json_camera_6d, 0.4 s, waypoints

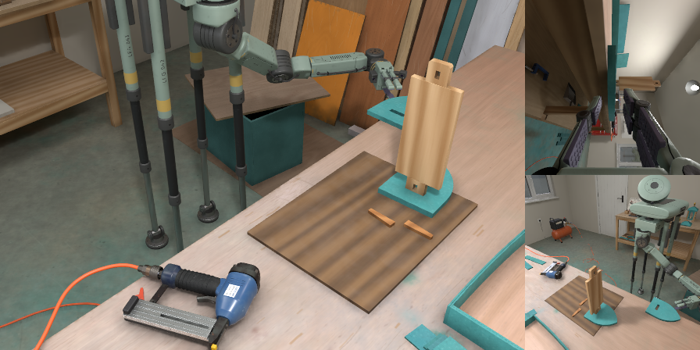R 426 -270 1837, 9 59 -80, 0 -80 -59, 35. Base. Camera 884, 0 -80 -59
{"arm": {"position": [0.426, -0.270, 1.837], "rotation": [0.996, -0.053, 0.076, 0.002, -0.804, -0.594], "gripper": 0.035}, "base": [0.000, 0.000, 0.000]}

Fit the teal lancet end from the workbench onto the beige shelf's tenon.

{"arm": {"position": [0.441, -0.237, 1.797], "rotation": [0.996, -0.055, 0.064, -0.007, -0.804, -0.594], "gripper": 0.035}, "base": [0.000, 0.000, 0.000]}
